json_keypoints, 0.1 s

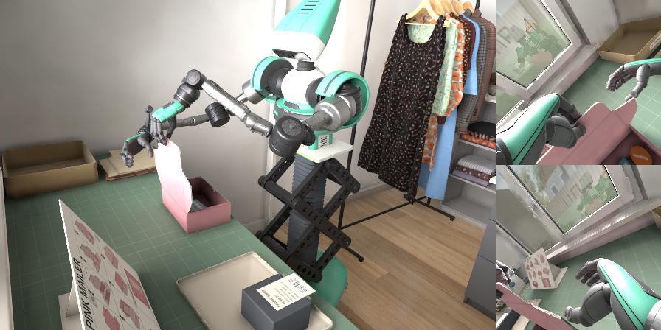R 646 -149 938, 0 96 -27, 100 0 0, 56, tips 15 12 125, 21 82 125, 4 82 125, -12 82 122, -27 85 109. L 602 -14 1034, 2 -1 -100, -97 23 -2, 0, tips 17 -42 123, 21 -54 125, 5 -51 124, -13 -48 121, -27 -51 109. Base. Camera 991 1095 1440, -50 -77 -39, -85 53 3
{"right": {"points": [646.2, -264.5, 970.4, 608.0, -149.0, 938.2, 683.5, -148.8, 937.9], "thumb": [15.1, 11.7, 124.6], "index": [20.9, 82.2, 125.3], "middle": [3.8, 82.4, 125.0], "ring": [-12.4, 82.4, 121.7], "little": [-27.5, 84.8, 109.4]}, "left": {"points": [600.2, -13.0, 1154.0, 592.4, -11.9, 1033.8, 611.9, -16.4, 1034.2], "thumb": [16.7, -41.8, 123.0], "index": [21.0, -54.3, 125.1], "middle": [5.3, -51.4, 124.2], "ring": [-13.0, -48.0, 121.0], "little": [-27.5, -51.1, 109.3]}, "base": [0.0, 0.0, 0.000]}

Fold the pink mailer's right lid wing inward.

{"right": {"points": [627.2, -263.1, 970.2, 589.0, -147.6, 938.2, 664.6, -147.4, 937.9], "thumb": [15.3, 11.8, 124.6], "index": [20.8, 82.7, 125.3], "middle": [3.9, 82.8, 125.1], "ring": [-12.4, 82.5, 121.7], "little": [-27.4, 84.8, 109.5]}, "left": {"points": [601.5, -13.3, 1143.8, 592.4, -11.6, 1023.8, 611.9, -16.0, 1023.9], "thumb": [17.8, -73.9, 105.0], "index": [19.3, -31.4, 113.3], "middle": [5.2, -42.5, 119.7], "ring": [-11.1, -43.7, 118.7]}, "base": [0.1, 0.0, 0.000]}
